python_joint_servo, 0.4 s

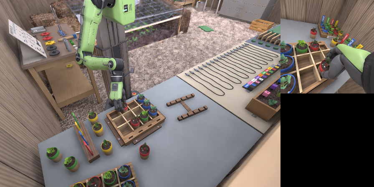R joints -4 30 113 -83 71, 453 -358 896, 16 10 -98, 53 -85 0, 40, tips 15 19 124, 24 74 125, 6 74 125, -10 43 56. Torso joints 785. Base. Camera 892 -649 1485, -52 50 -69, 71 71 -2
arm.servo_j([-0.073, 0.519, 1.977, -1.454, 1.233])
arm.gripper.move(0.040)
arm.move_thumb(0.015, 0.019, 0.124)
arm.move_index(0.024, 0.074, 0.125)
arm.move_middle(0.006, 0.074, 0.125)
arm.move_ring(-0.010, 0.043, 0.056)
torso.move(0.785)
base.move(0.000, 0.000, 0.000)

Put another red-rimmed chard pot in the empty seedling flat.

arm.servo_j([-0.079, 0.514, 1.962, -1.426, 1.221])
arm.gripper.move(0.025)
arm.move_thumb(0.015, 0.028, 0.123)
arm.move_index(0.023, 0.069, 0.125)
arm.move_middle(0.006, 0.070, 0.124)
